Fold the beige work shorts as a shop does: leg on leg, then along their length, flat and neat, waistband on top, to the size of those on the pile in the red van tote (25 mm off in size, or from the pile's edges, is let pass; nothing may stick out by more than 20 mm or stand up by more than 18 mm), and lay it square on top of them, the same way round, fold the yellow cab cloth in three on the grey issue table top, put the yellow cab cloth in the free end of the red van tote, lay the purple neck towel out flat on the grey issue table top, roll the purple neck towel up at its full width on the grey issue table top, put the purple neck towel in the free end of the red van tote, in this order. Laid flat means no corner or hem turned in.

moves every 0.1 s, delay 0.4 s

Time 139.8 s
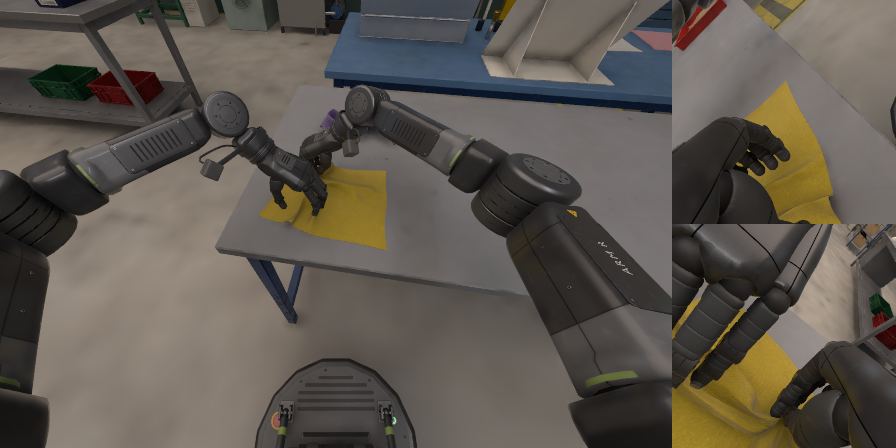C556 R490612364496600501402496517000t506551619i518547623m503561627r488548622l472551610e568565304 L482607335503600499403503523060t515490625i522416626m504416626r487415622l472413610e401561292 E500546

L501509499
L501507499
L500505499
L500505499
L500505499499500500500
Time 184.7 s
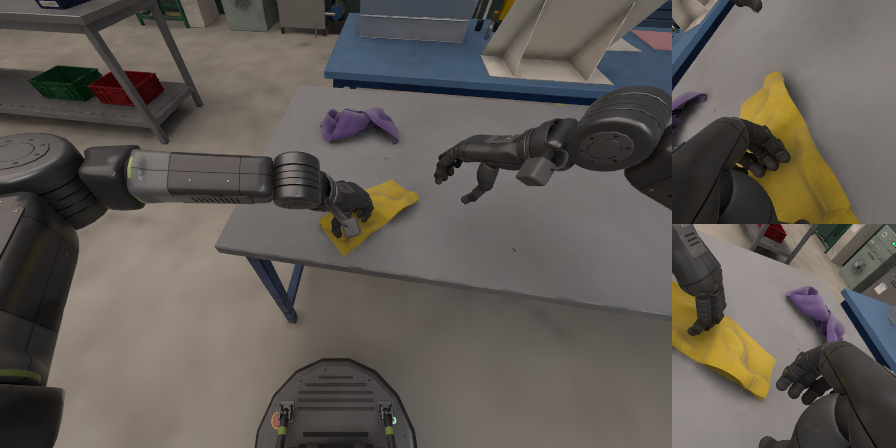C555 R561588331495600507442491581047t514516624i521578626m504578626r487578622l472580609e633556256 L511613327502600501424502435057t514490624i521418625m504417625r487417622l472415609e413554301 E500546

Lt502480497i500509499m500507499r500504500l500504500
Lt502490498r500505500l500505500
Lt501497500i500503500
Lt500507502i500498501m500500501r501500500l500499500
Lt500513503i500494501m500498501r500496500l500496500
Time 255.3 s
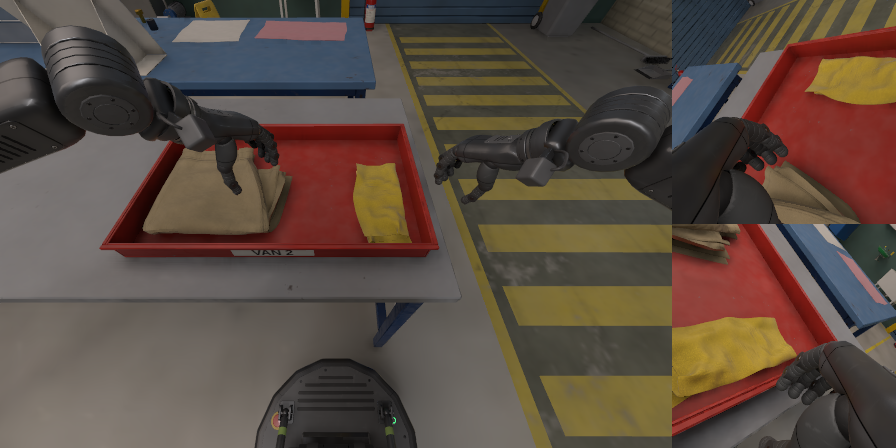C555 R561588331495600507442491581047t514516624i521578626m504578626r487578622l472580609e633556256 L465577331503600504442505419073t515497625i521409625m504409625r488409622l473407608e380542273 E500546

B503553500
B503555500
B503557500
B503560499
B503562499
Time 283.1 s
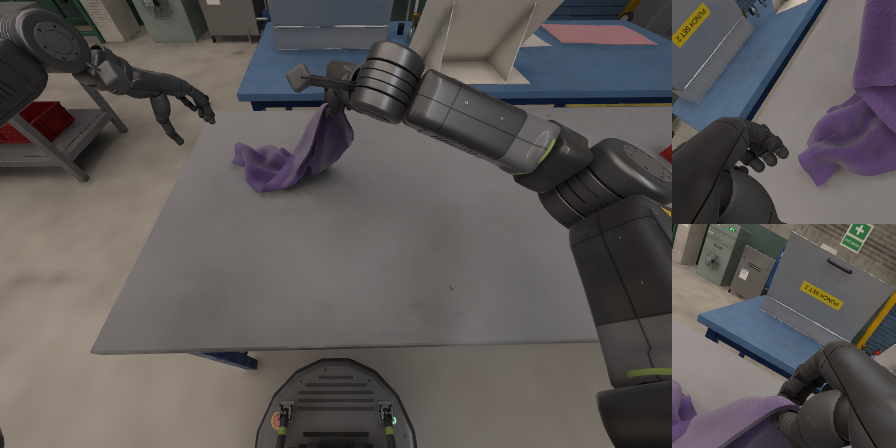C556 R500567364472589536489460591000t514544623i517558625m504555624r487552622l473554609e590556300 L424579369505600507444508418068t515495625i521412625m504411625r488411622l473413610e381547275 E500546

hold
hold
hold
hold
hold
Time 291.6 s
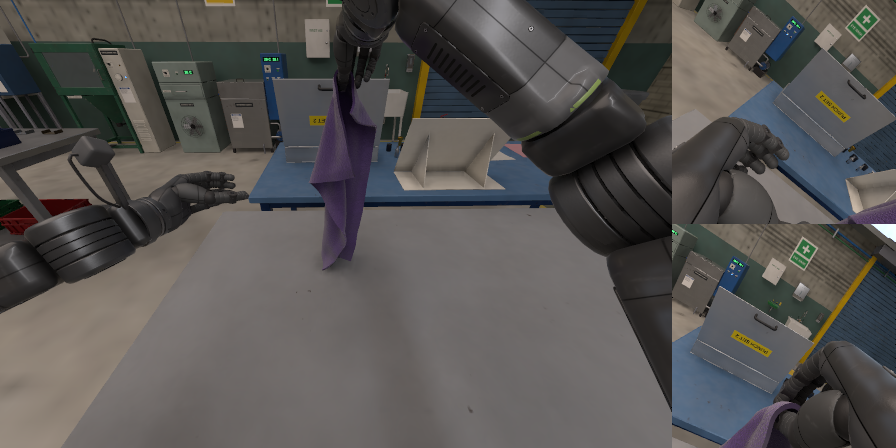C535 R505511374489584553505447585000t514544623i517558625m504555624r487552622l473554609e569526296 L453552353580521557558500419063t515492624i521414625m504414625r488413622l472412609e372562256 E500526

hold
hold
hold
hold
hold
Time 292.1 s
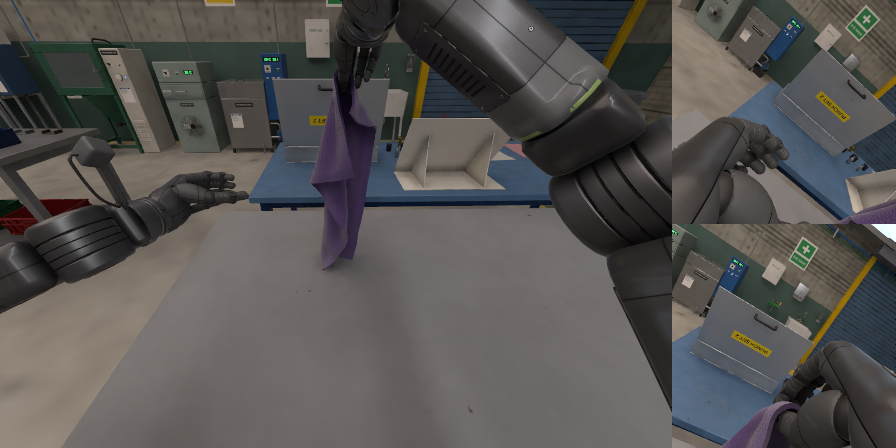C535 R505511374489584553505447585000t514544623i517558625m504555624r487552622l473554609e569526296 L453553353580521557558500419063t515492624i521414625m504414625r488413622l472412609e372562256 E500526

hold
hold
hold
hold
hold
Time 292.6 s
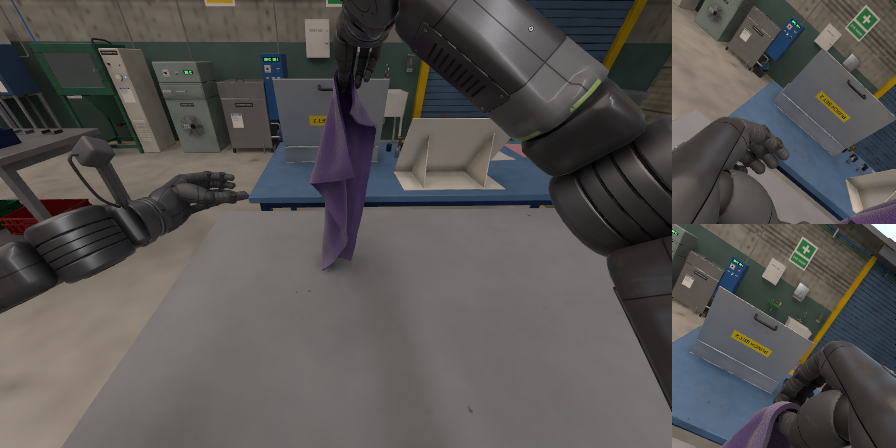C535 R505511374489584553505447585000t514544623i517558625m504555624r487552622l473554609e569526296 L453552353580521557558500419063t515492624i521414625m504414625r488413622l472412609e372562256 E500526

R500498498500501500500 L506499496501498500500
R498498498500502500500 L510500493503495499500
R495497498500503500500 L516500488505491497500
R493497499500504500500 L519500486506489496500t500501500l500499500
R492496499500505500500 L522498484507488496500
R492497499500505500500 L523498485507487496500m500499500
R493496499501505500500 L522498486507487496500e527523535
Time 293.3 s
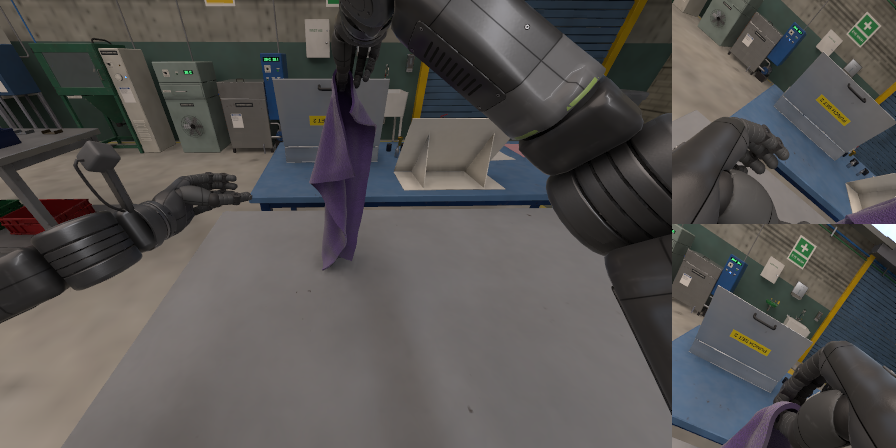C535 R504511373490584553507447585000t514544623i517558625m504555624r487552622l473554609e567525296 L456553351576518562563502422063t515492624i521414625m504414625r488413622l472412609e373563259 E500526

R493496499501504500500 L522498487507487496500e532529536
R493496499500505500500 L521498489507487495500e537532535
R491496499500505500500 L521497490507487495500t500501500i500499500r500499500e542532533
R492496499500505500500 L520497491507487495500e545531530
R492497499500504500500 L519497493507487496500t500501500m500499500l500499500e547530526
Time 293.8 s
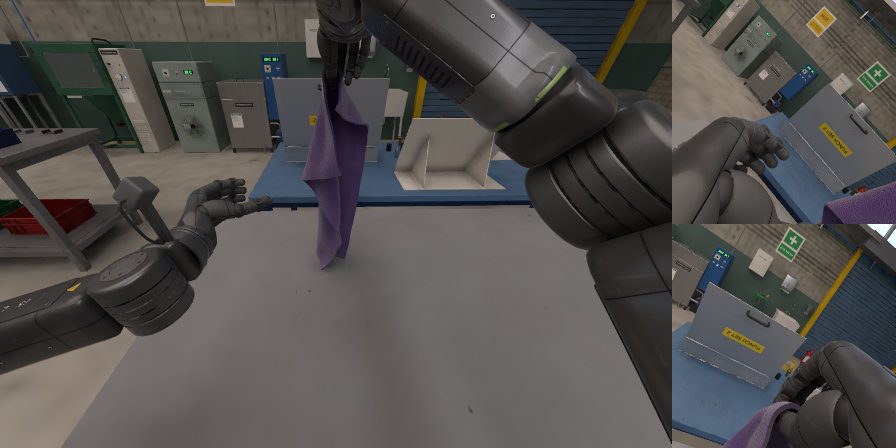C536 R500509374495584554513447584000t514544623i517558625m504555624r487552622l473554609e560522295 L465552345562505578578505438064t515492624i521414625m504414625r488413622l472411609e384572273 E500526

R492496499500504501500 L520496494507487496500e548527523
R492496499501505500500e484492494 L520496494507487496500t500501500r500499500e549525519
R492496499501505500500e483490492 L520495493507487496500e549522516
R492496499500505500500e482491492 L519494494507487496500t500501500i500499500m500499500e548520512
R492496499500504500500e481493492 L518493495507487496500e547517509
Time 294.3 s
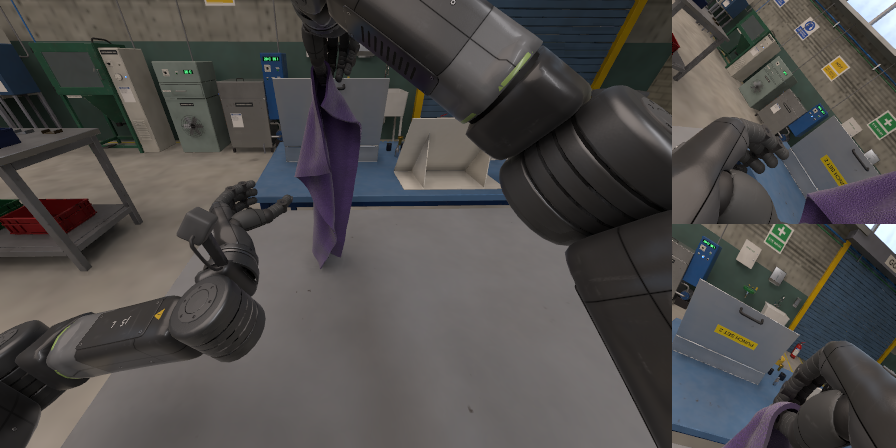C536 R496508374498584554519447583000t514544623i517558625m504555624r487552622l473554609e552520293 L474550342544491589590504456065t515493624i521413625m504413625r488413622l472410609e406587287 E500526

R492496499500504500500e480493492 L517492497507488496500e544514506
R494496499500504500500e483495493 L514493498506490496500e536511504
R496497499e487496494 L511494498505492497500e527507502
R498497499 L507496498e515504501
R500498499501501500500
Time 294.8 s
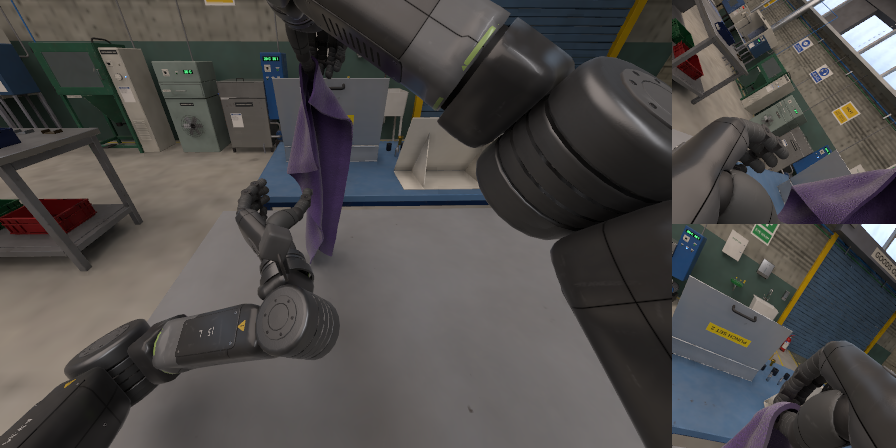C536 R491507374503584554525447581000t514544623i517558625m504555624r487552622l473554609e543516289 L481547340523479595597502477067t515494624i521412625m504412625r488412622l472410609e428596293 E500526

hold
hold
hold
hold
hold
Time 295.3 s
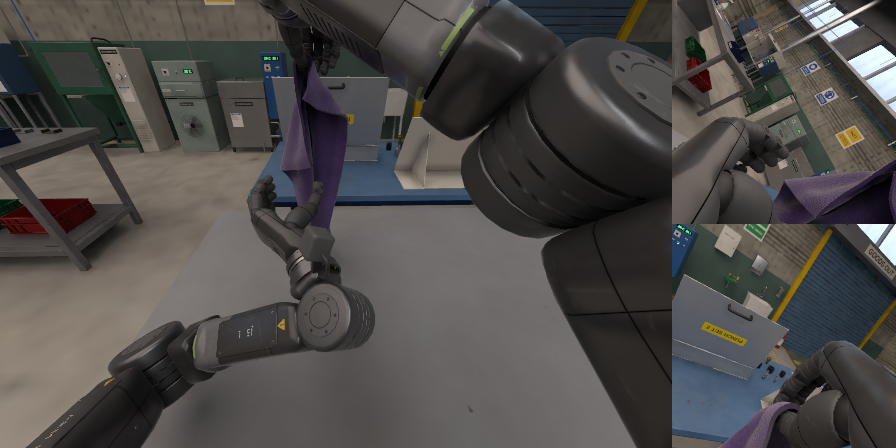C536 R490506374504584554528447580000t514544623i517558625m504555624r487552622l473554609e540514288 L484546339515474595599500484067t515494624i521412625m504412625r488412622l472410609e436597293 E500526

hold
hold
hold
hold
hold
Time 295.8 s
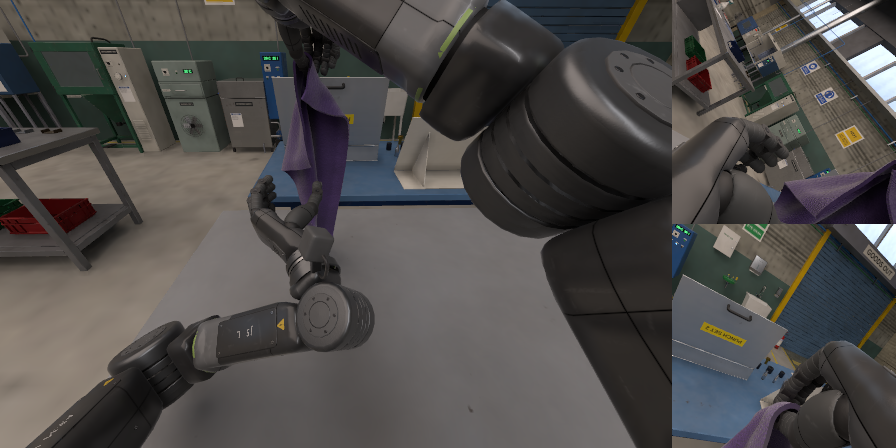C536 R490506374504584554528447580000t514544623i517558625m504555624r487552622l473554609e540514288 L484546339516474595599500484067t515494624i521412625m504412625r488412622l472410609e436597293 E500526

hold
hold
hold
hold
L501497503
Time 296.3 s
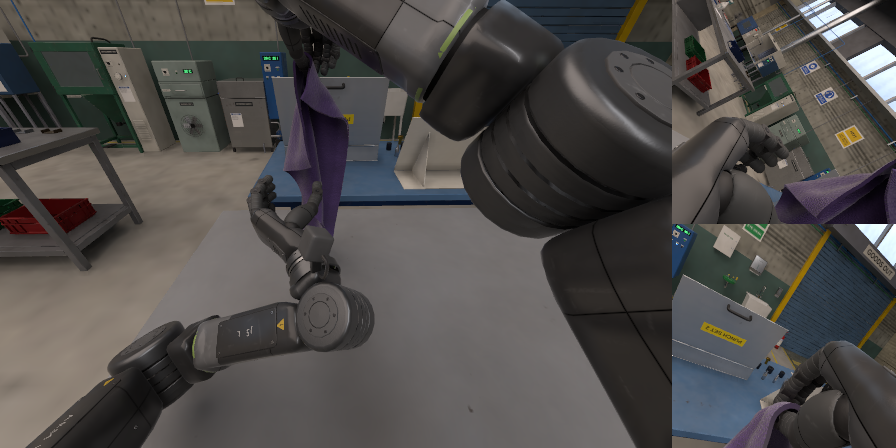C536 R490506374504584554528447580000t514544623i517558625m504555624r487552622l473554609e540514288 L484546339516474595599500484067t515494624i521412625m504412625r488412622l472410609e436597293 E500526

L501496507500501500500e503505497
L501494513e505509495
L501494517500502500500e508512494
L501493520e508510495
L501493520500502500500e506505498
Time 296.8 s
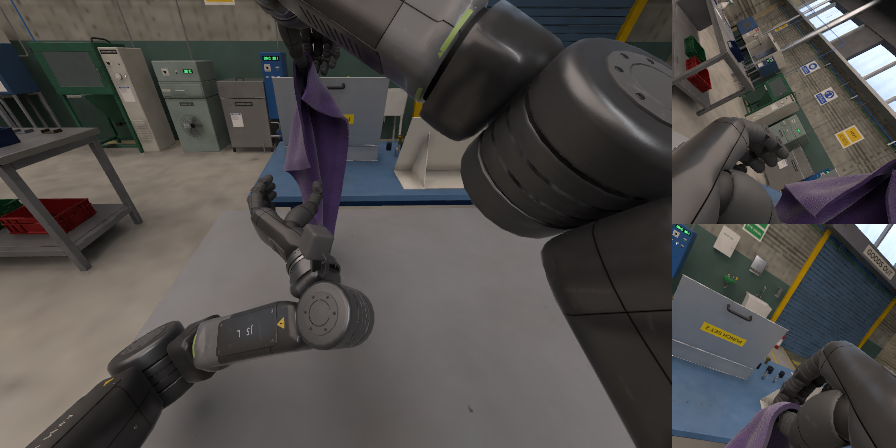C536 R490506374504584554528447580000t514544623i517558625m504555624r487552622l473554609e540514288 L484545341516474595599500483067t515494624i521412625m504412625r488412622l472410609e436598293 E500526

L501492519500502500500
L501492519500502500500
L502494516
L501495511501501500500
L501497505
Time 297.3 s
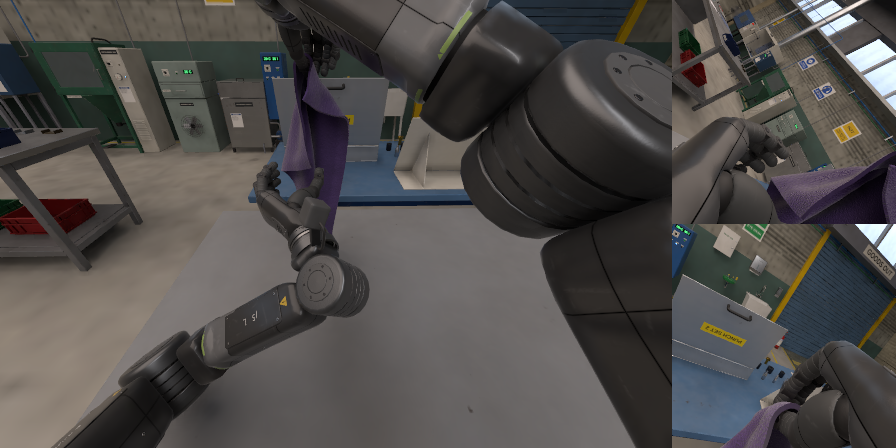C536 R490506374504584554528447580000t514544623i517558625m504555624r487552622l473554609e540514288 L484542350519474595598500481067t515494624i521412625m504412625r488412622l472410609e439601292 E500526

hold
hold
hold
hold
hold
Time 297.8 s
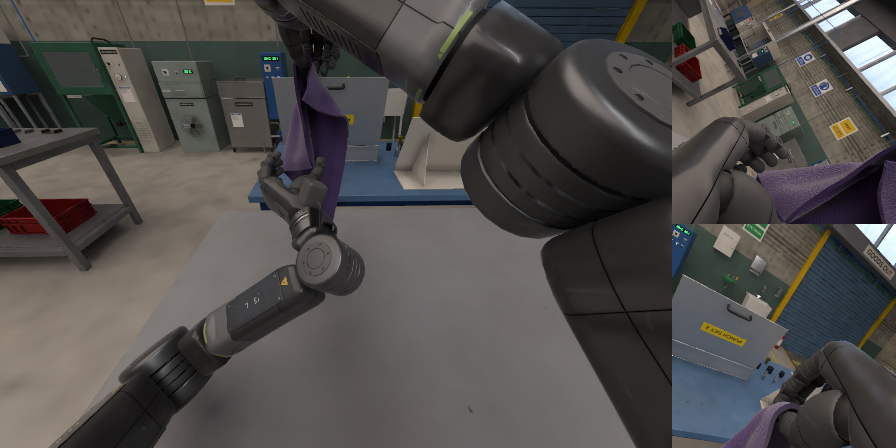C536 R490506374504584554528447580000t514544623i517558625m504555624r487552622l473554609e540514288 L485541356520474594598500479067t515494624i521412625m504412625r488412622l472410609e439600292 E500526

hold
hold
hold
hold
hold
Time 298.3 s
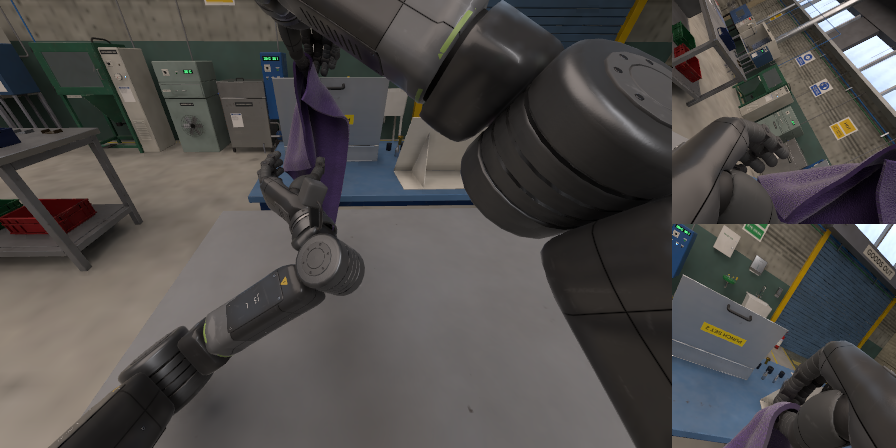C536 R490506374504584554528447580000t514544623i517558625m504555624r487552622l473554609e540514288 L485541356520474594598500479067t515494624i521412625m504412625r488412622l472410609e439600292 E500526

L501499503
L501499508t500499500i500501500r500501500
L501499513m500501500
L501499514m500501500l500501500e500494503
L501499512t500495500i500503500m500502500
L501499508t500499500i500501500
L501499503
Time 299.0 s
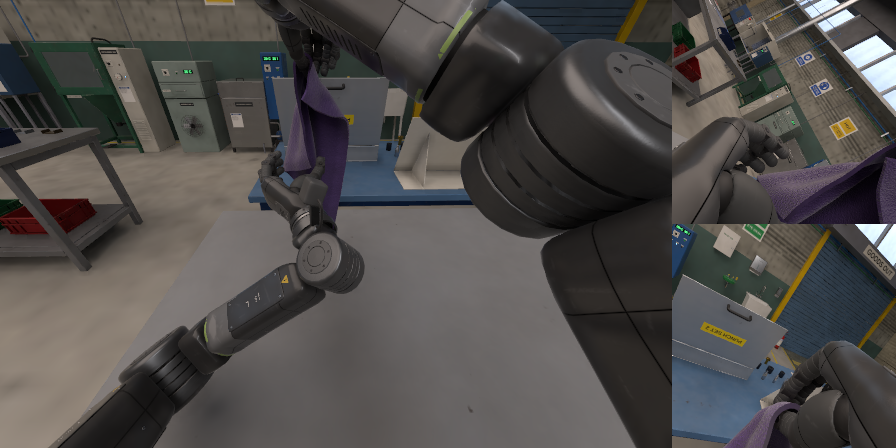C536 R490506374504584554528447580000t514544623i517558625m504555624r487552622l473554609e540514288 L485541358520474594598500479067t515494624i521412625m504412625r488412622l472410609e440599293 E500526

hold
L500498499
Lt500498500i500502500m500503500r500503500l500503500
Lt500494500i500503500m500502500
Lt500498500i500502500m500502500r500502500
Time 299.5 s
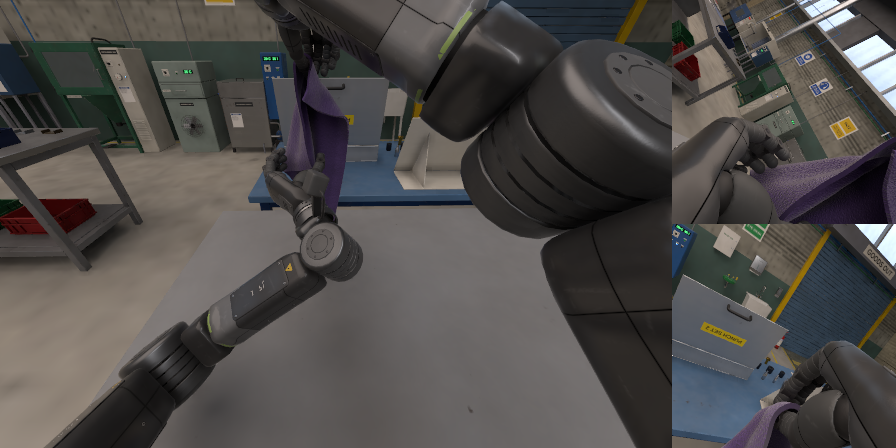C536 R490506374504584554528447580000t514544623i517558625m504555624r487552622l473554609e540514288 L485541363520474594598500479063t515492624i521414625m504414625r488413622l472411609e440598293 E500526

Lt500493500i500504500m500502500r500501500
Lt500499500i500503500m500503500r500503500l500503500
L500499498t500495500i500503500m500502500r500507500l500506500
L499499498t501484497i500509499m500505499r500508500l500507500
L498499497t502472493i499515498m500508498
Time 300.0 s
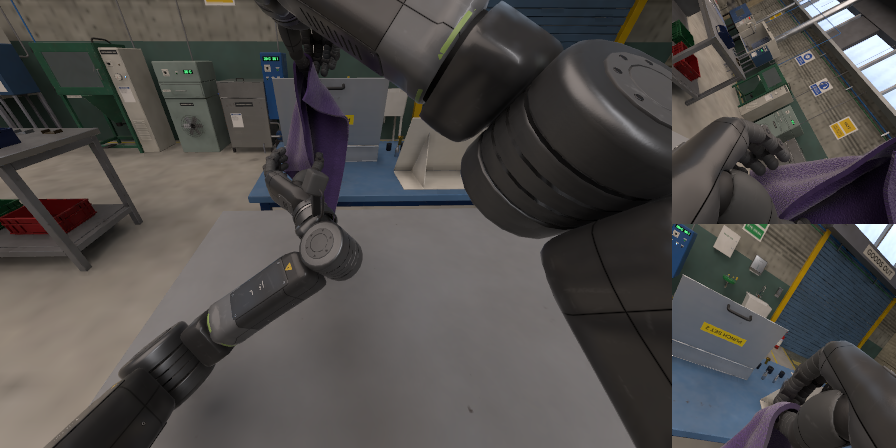C536 R490506374504584554528447580000t514544623i517558625m504555624r487552622l473554609e540514288 L485541363520474594598500479057t515488624i521416625m504416625r488415622l472414609e440598293 E500526

L498499497t503468490i499519497m500512498r500505500l500505500
L498499497t502480494m500510499r500506500l500506500
Lt500496500i500506499m500507500r500508500l500508500
L499498498t498506505i500501501m500504501r500509500l500508500
L499498497t498508505i501500501l500506500
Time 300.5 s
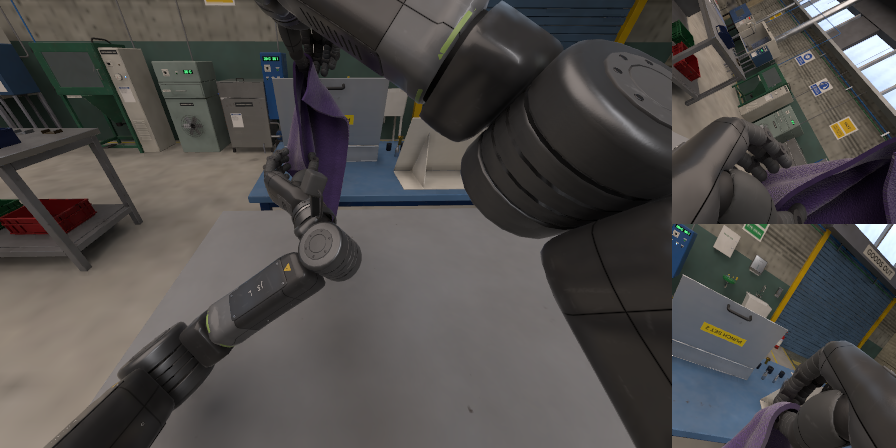C536 R490506374504584554528447580000t514544623i517558625m504555624r487552622l473554609e540514288 L484541362520474594598500479023t516465620i520431624m504424624r488424622l472422609e439598293 E500526

Lt499509504i501498501m500500501r500502500l500502500
L499499497t499510503i500497502m500500501
Lt499511503i500496502r500498500l501498500
L499499497t499506502i500499501m500502501r500501500l501501500
Lt500498500i500502500m500501500r500505500l500505500
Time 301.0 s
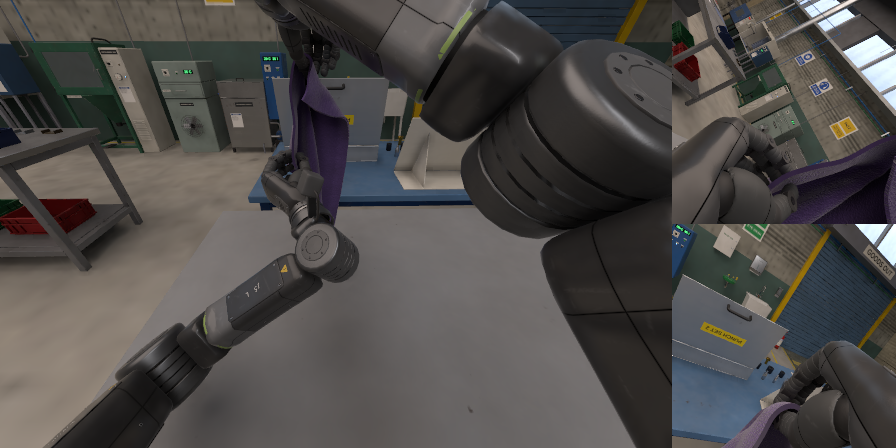C536 R490506374504584554528447580000t514544623i517558625m504555624r487552622l473554609e540514288 L483541362520474594598500479009t516460621i521438624m504434624r488435622l472433609e438598293 E500526

L500499497t501490498i500505499m500502499r500506500l500506500
Lt501489497i500506498m500502499r500505500l500505500
Lt501491497m500502499
Lt500496499
L500499498t500499500
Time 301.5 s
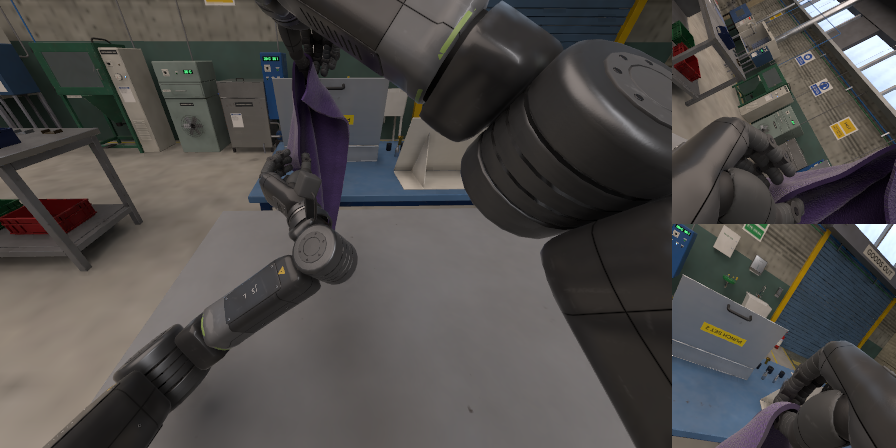C536 R490506374504584554528447580000t514544623i517558625m504555624r487552622l473554609e540514288 L483541361520474594598500479018t515468624i521436626m504435625r488437622l472435609e438599293 E500526

hold
Lt500501500r500501500
Lt499502501i500499501l500501500
Lt499504501i500498501m500500501
hold
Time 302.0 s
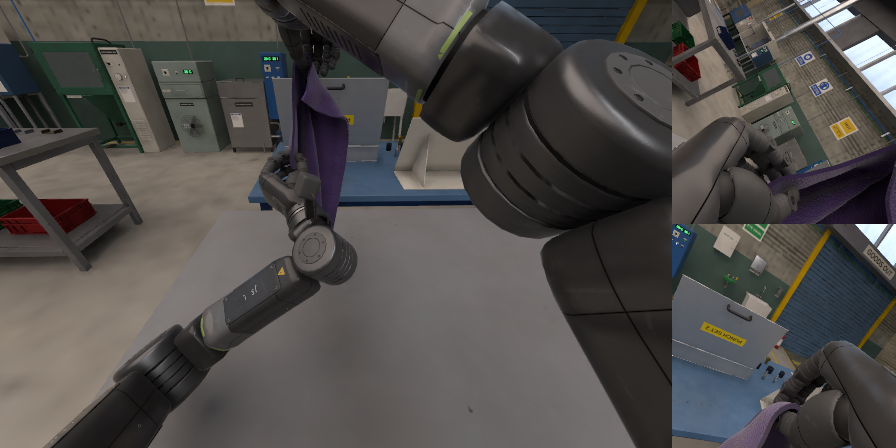C536 R490506374504584554528447580000t514544623i517558625m504555624r487552622l473554609e540514288 L483541361520474594598500479005t516459622i521441624m504437624r488440622l473439609e438599292 E500526

Lt500503501
Lt500502501
Lt500502501
Lr500501500
Lt500501500l500501500
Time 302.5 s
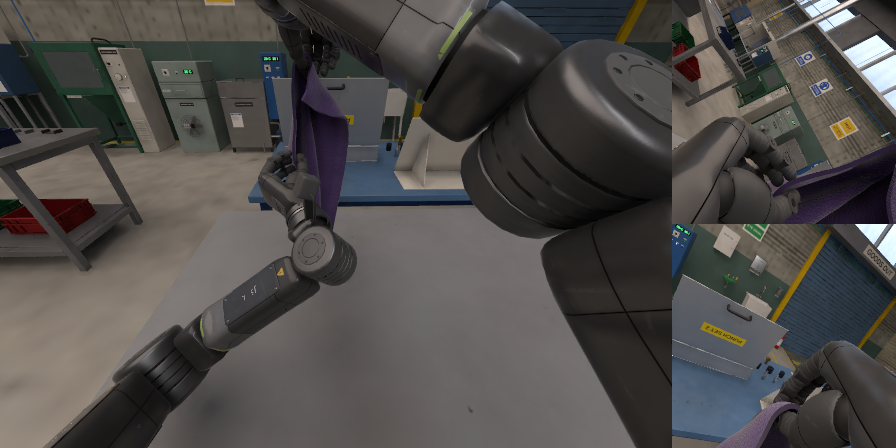C536 R490506374504584554528447580000t514544623i517558625m504555624r487552622l473554609e540514288 L483541360520474594598500479010t515463623i521439625m504437625r488441622l472440609e438599292 E500526

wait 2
Lt500498500i500501500
Lt501494498i500503499m500502499
Lt501488496i500506498m500503498
Lt502479492i499510497m500506498
Lt503474487i499514495m500507498
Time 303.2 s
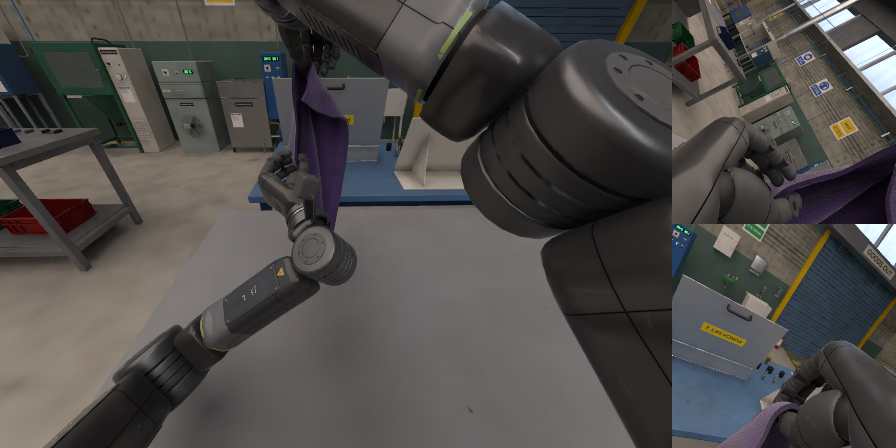C536 R490506374504584554528447580000t514544623i517558625m504555624r487552622l473554609e540514288 L483541360520474594598500479013t515465624i521439625m504437625r488442622l472441609e438599293 E500526

Lt503475487i499515494m500506498
Lt503475486i500517493m500506497r500502500l500501500
Ll500502500
Lt503475486m500506498
hold
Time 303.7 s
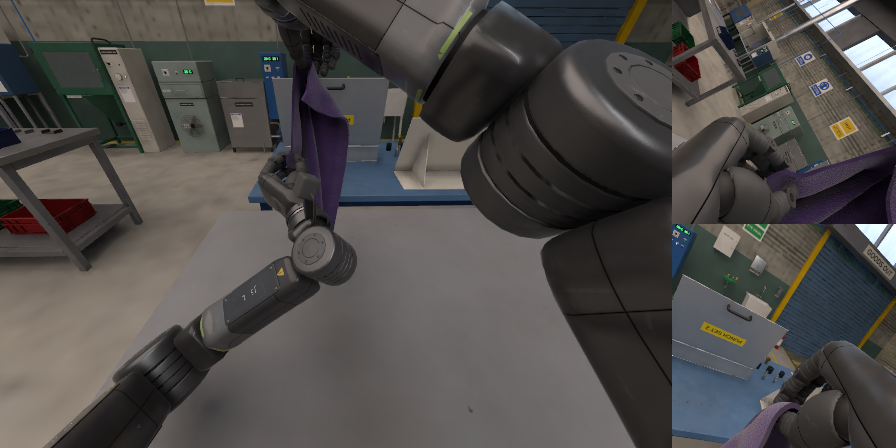C536 R490506374504584554528447580000t514544623i517558625m504555624r487552622l473554609e540514288 L483541360520474594598500479000t516456621i520442624m504442623r488442622l472441609e438599293 E500526

Li497517493m501506498r500501500l500501500
Li497518493m501506498
hold
Lt503475487l500501500
Lt503475486r499501500
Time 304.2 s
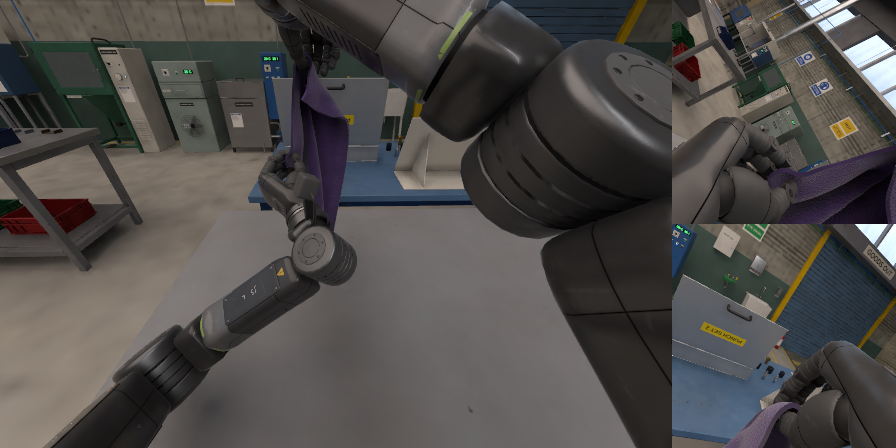C536 R490506374504584554528447580000t514544623i517558625m504555624r487552622l473554609e540514288 L483541360520474594598500479000t517454621i523442624m504443623r488444622l472443609e438599293 E500526

Li498519492m501506497
Lt503474486m501507497r500502500l500501500
hold
R502499498500499501500 L500498499499501502500m500507497
R503499499500498501500 L498497499498503505500i497520492m500508497
R506499500499497501500e511498500 L495495500497505508500t503474485
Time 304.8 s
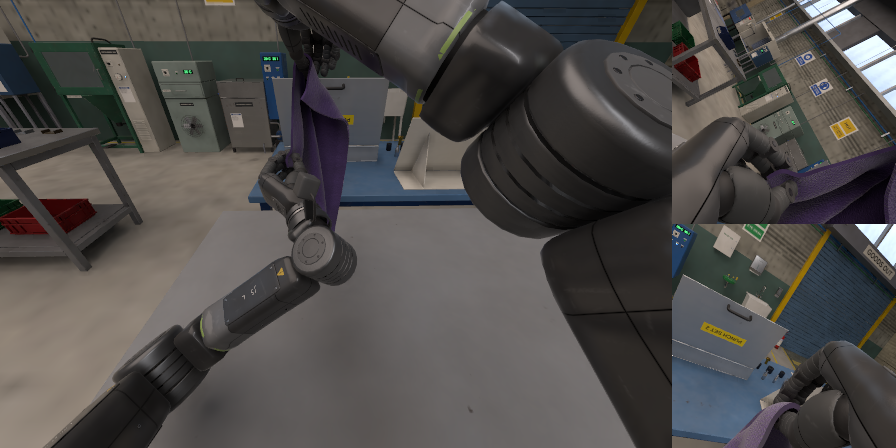C536 R490506374504584554528447580000t514544623i517558625m504555624r487552622l473554609e540514288 L483541360520474594598500479000t517454621i522442625m504443624r487446622l472444609e438599293 E500526

R508499500499495501500 L492494501497507511500t503474485l500501500
R510498500499495501500 L491493502496508512500i501521491
R510498500500494501500 L491493503496508513500m501508497e468490497
R510499500500494501500 L492492503496509513500r500501500e468487497
R510499500500494501500 L492492503496509514500i491517493e468486497
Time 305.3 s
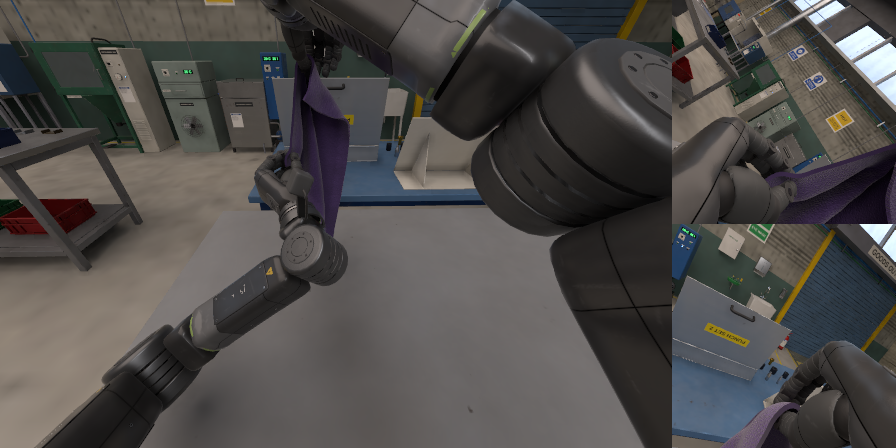C536 R491507374501584554525448581000t514544623i517558625m504555624r487552622l473554609e544514288 L481540361528479594596508473000t515454622i519441625m504443624r488447622l472445609e432598292 E500526

R510499501499494501500 L492491503496509514500t501475485m500508496l500501500e471486496
R510498501499494501500 L492490504496508514500e473484496
R509498500499495501500 L493489504496508513500i498519492e475482496
R510499500500495501500 L494489504495508513500t506476486i499520491e476480496
R510500500500494501500m500492497 L494488504495508513500
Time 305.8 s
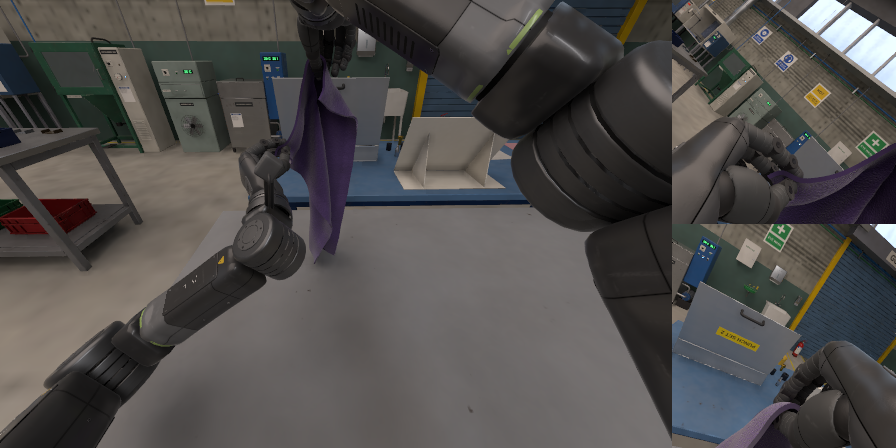C536 R495506375495585553518449584000t514544623i517558625m504555624r487552622l473554609e553515290 L477538363544494589587526459000t514451621i522444625m503444624r488448622l472446609e417592290 E500526

R510499501499494501500 L494487505496508513500t504475486r500501500
R510499501499494501500 L495487506496509514500i491516493
R510498501499495501500 L496487506496509514500
R510499500500494501500 L496486505496508513500i492517492
R509499500500494501500 L498486505496508513500i496519491m502509496
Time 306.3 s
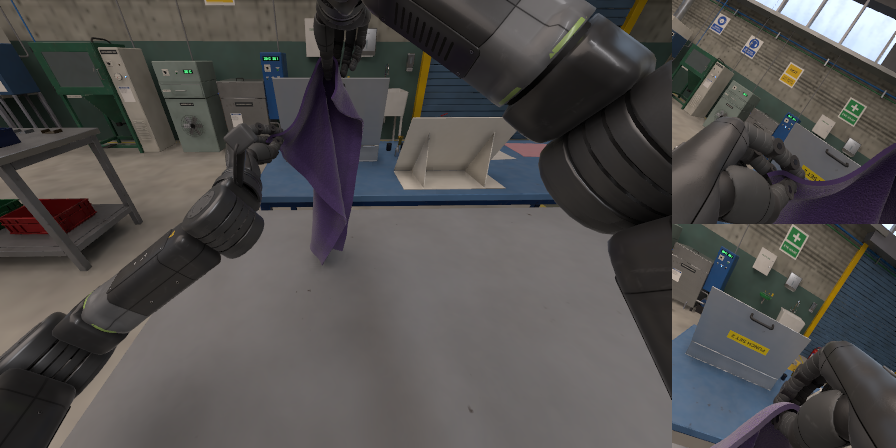C536 R499507376489585551511450586000t514544623i517558625m504555624r487552622l473554609e561517291 L475534365555511583573540445000t517451621i529446625m503444624r488448622l472447609e406583289 E500526

R510500500500494501500 L498485506496508513500
R510499501499495501500 L499485506495509514500e489470497
R510499501499494501500 L499484506495509514500i492517492e491469498
R510498501499494502500 L499483506496508513500e495470499
R510499500500494501500 L500484507496508513500i493518492
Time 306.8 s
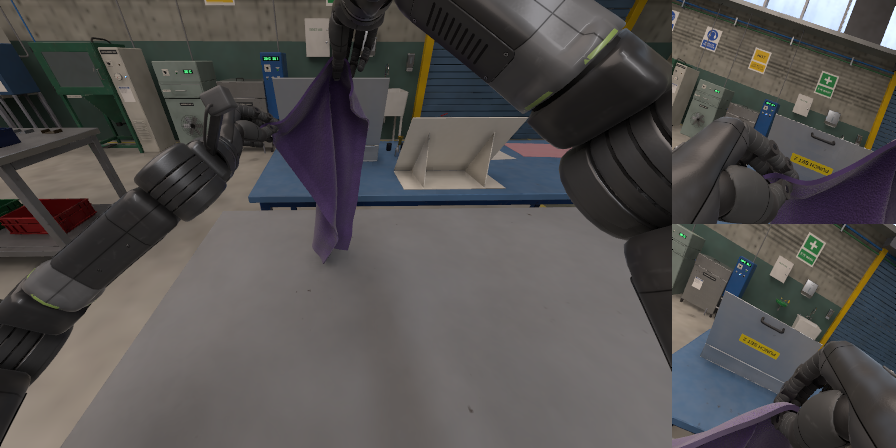C536 R503507377483585549503450587000t514544623i517558625m503555624r487552622l473554609e567519292 L473528368562530573555551433000t516450621i527445625m503443625r488449622l472447609e399572287 E500526

R510499500500495501500 L501483507496508513500i499520491
R510499500500495501500 L502483507496508514500
R510499501499494501500 L503483507496508514500
R510499501499494501500 L504482507496509513500
R510499501499494501500 L505482507496509513500
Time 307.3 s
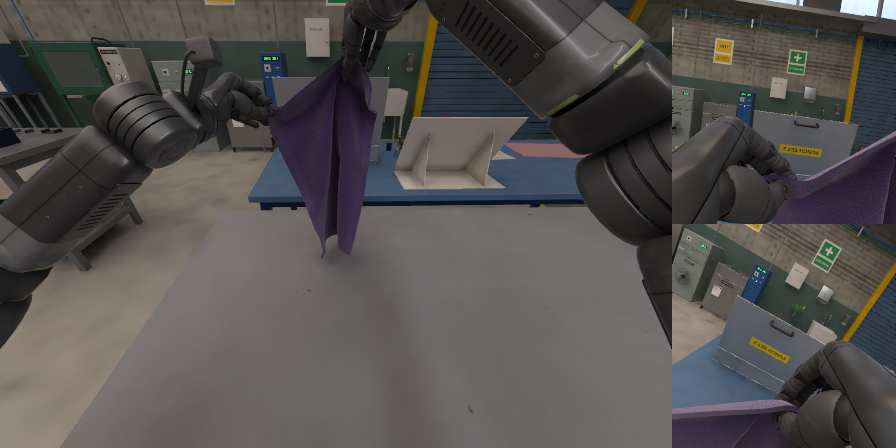C536 R507507378477586546495451587000t514544623i517558625m504555624r487552622l473554609e572521293 L472522372563549561533555423000t512449620i519444626m502443625r488449622l472447609e397558287 E500526

R510499501500494501500 L505482507496508514500
R510499501500494501500 L506482507496508514500
R510499500500495501500 L507482507496508514500
R509499500499495501500 L508482508496508514500
R508499500499495501500 L507484506496507512500
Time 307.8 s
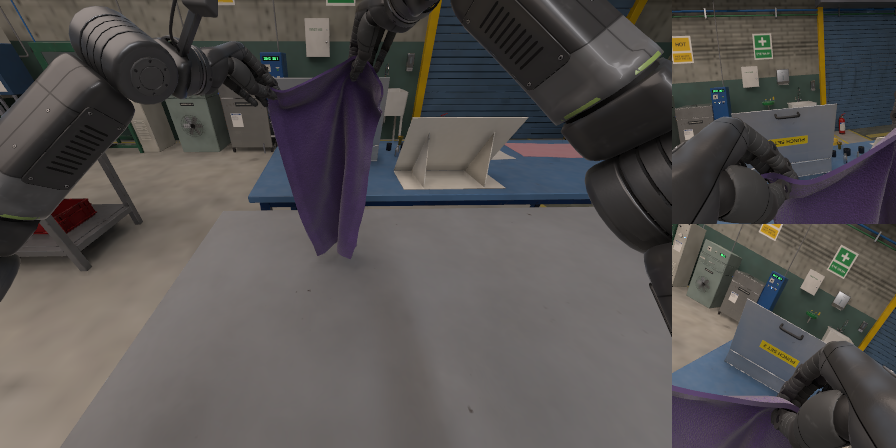C536 R511507379472586543488452587000t514544623i517558625m504555624r487552622l473554609e576524293 L474515375558566548509554416000t512448620i520444626m503442625r488449622l472447609e402545289 E500526

R507499500499496501500 L506487504497506509500
L504492502499504506500
hold
hold
hold
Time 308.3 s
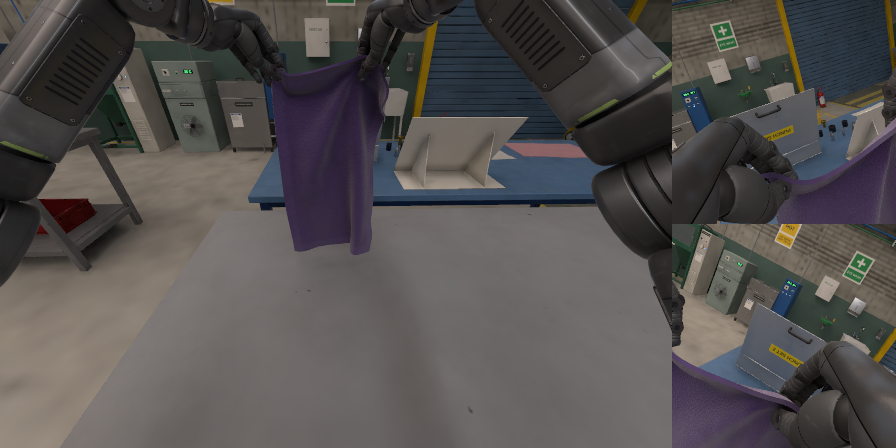C536 R515507379467586539481453586000t514544623i517558625m504555624r487552622l473554609e578526293 L476508379548580537488547413000t512448620i520444626m503442625r488449622l472447609e414533292 E500526

hold
hold
R501499499
R500499499
hold
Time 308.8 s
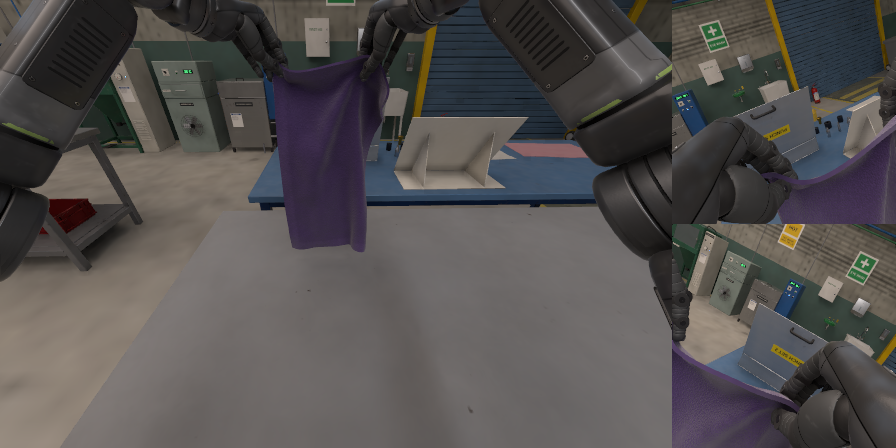C536 R515507379466586539481453586000t514544623i517558625m504555624r487552622l473554609e578526293 L477507379547581536485547413000t512449620i520444626m503442625r488449622l472447609e416532293 E500526

hold
hold
hold
hold
hold
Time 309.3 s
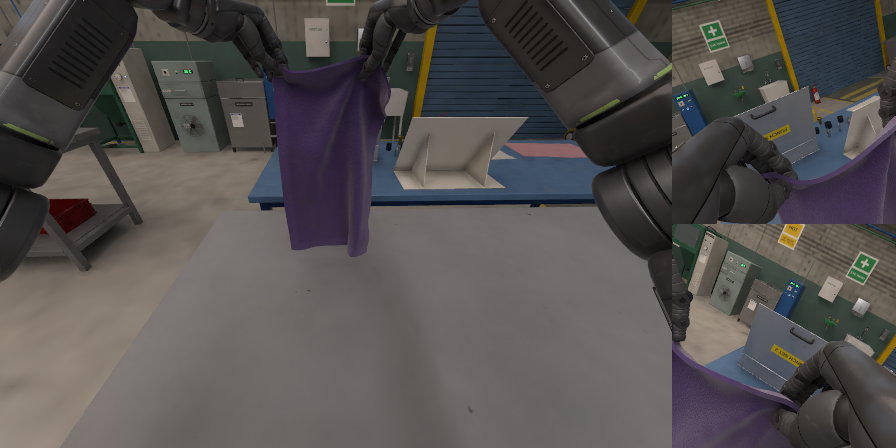C536 R515507379466586539481453586000t514544623i517558625m504555624r487552622l473554609e578526293 L477507379547581536486547413000t512449620i520444626m503442625r488449622l472447609e416532293 E500526

hold
hold
hold
hold
hold
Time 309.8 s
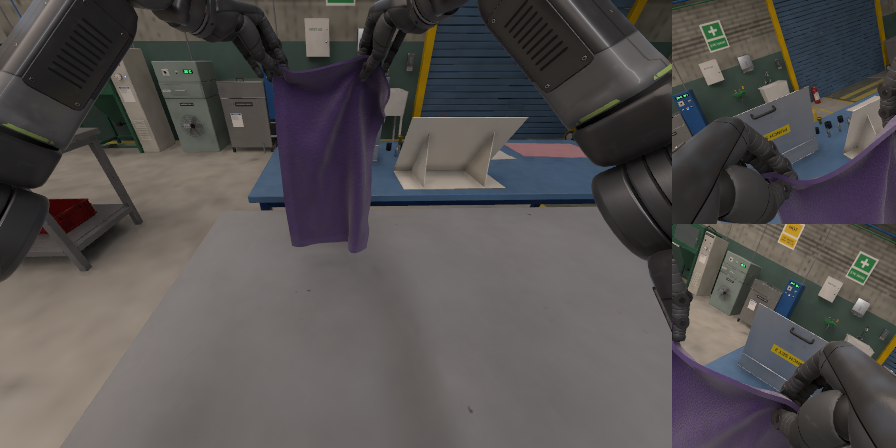C536 R515507379466586539481453586000t514544623i517558625m504555624r487552622l473554609e578526293 L477507379547581536486547413000t512449620i520444626m503442625r488449622l472447609e416532293 E500526

hold
hold
hold
hold
hold
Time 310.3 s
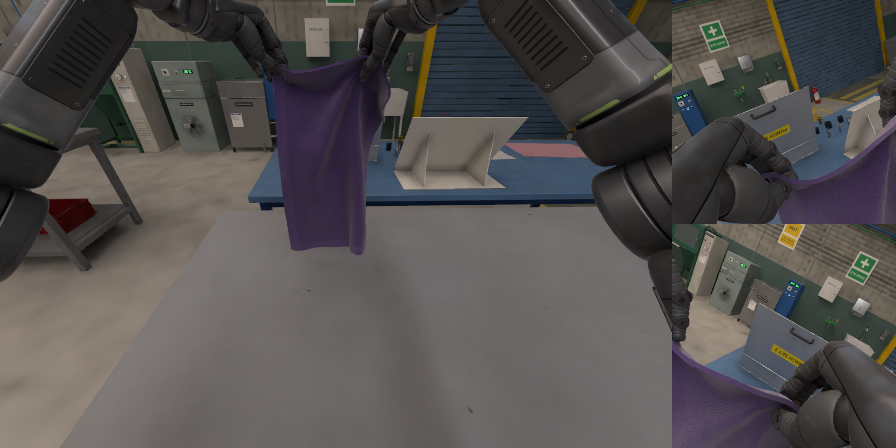C536 R515507379466586539481453586000t514544623i517558625m504555624r487552622l473554609e578526293 L477507379547581536486547413000t512449620i520444626m503442625r488449622l472447609e416532293 E500526

hold
hold
hold
hold
hold
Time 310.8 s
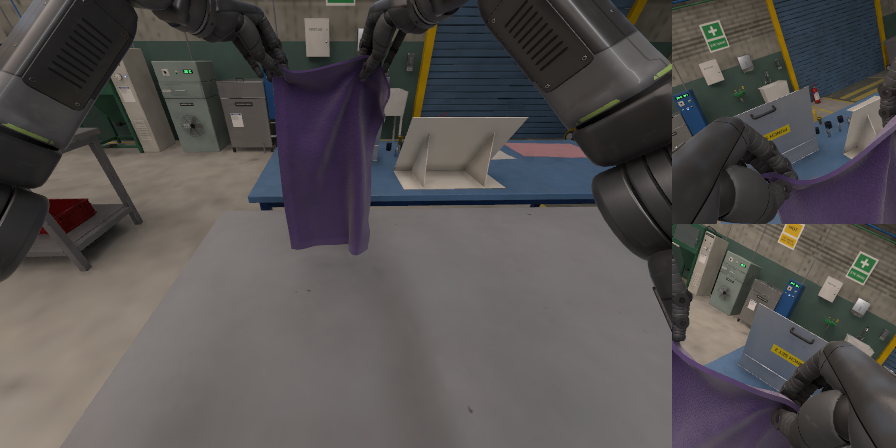C536 R515507379466586539481453586000t514544623i517558625m504555624r487552622l473554609e578526293 L477507379547581536486547413000t512448620i520444626m503442625r488449622l472447609e416532293 E500526

hold
hold
hold
hold
hold
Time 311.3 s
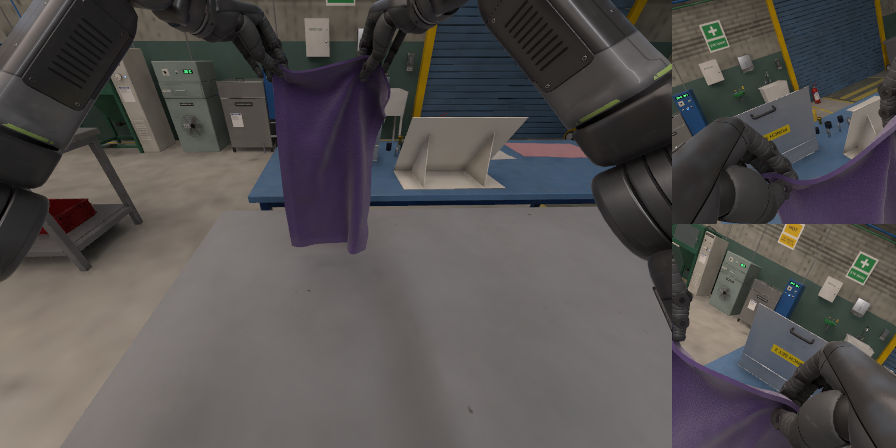C536 R515507379466586539481453586000t514544623i517558625m504555624r487552622l473554609e578526293 L477507379547581536486547413000t512449620i520444626m503442625r488449622l472447609e416532293 E500526

hold
hold
hold
hold
hold
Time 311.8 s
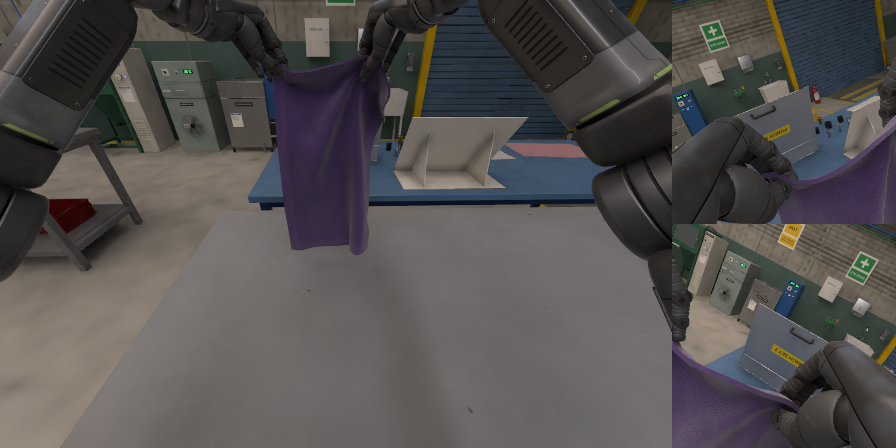C536 R515507379466586539481453586000t514544623i517558625m504555624r487552622l473554609e578526293 L477507379547581536486547413000t512449620i520444626m503442625r488449622l472447609e416532293 E500526

hold
hold
hold
hold
hold
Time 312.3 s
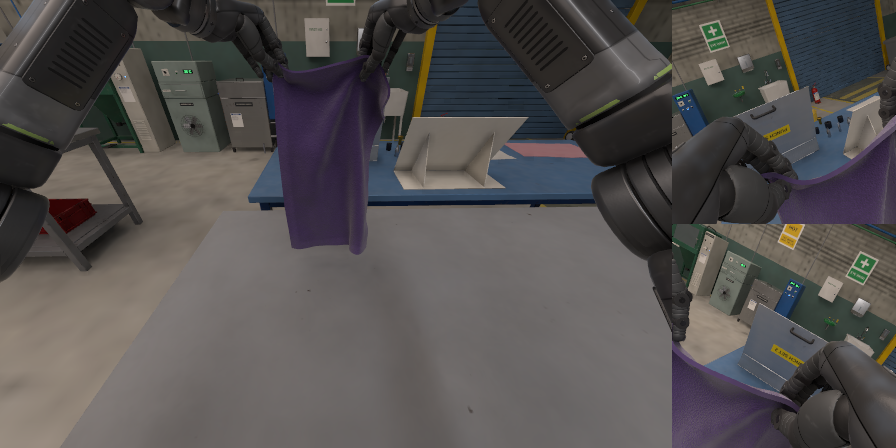C536 R515507379466586539481453586000t514544623i517558625m504555624r487552622l473554609e578526293 L477507379547581536486547413000t512449620i520444626m503442625r488449622l472447609e416532293 E500526

hold
hold
hold
hold
hold
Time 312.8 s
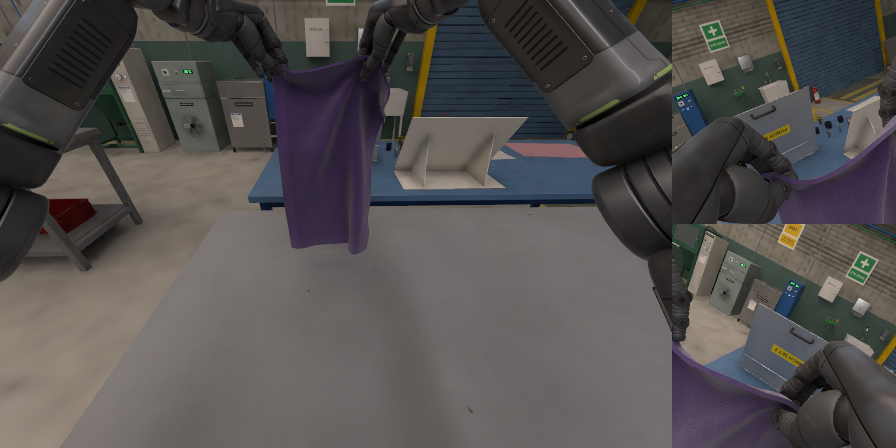C536 R515507379466586539481453586000t514544623i517558625m504555624r487552622l473554609e578526293 L477507379547581536486547413000t512449620i520444626m503442625r488449622l472447609e416532293 E500526

hold
hold
hold
hold
hold
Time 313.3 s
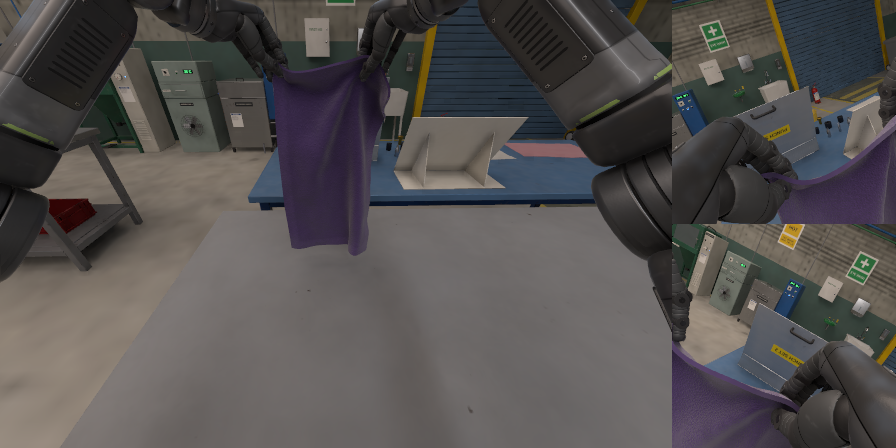C536 R515507379466586539481453586000t514544623i517558625m504555624r487552622l473554609e578526293 L477507379547581536486547413000t512449620i520444626m503442625r488449622l472447609e416532293 E500526

hold
hold
hold
hold
hold
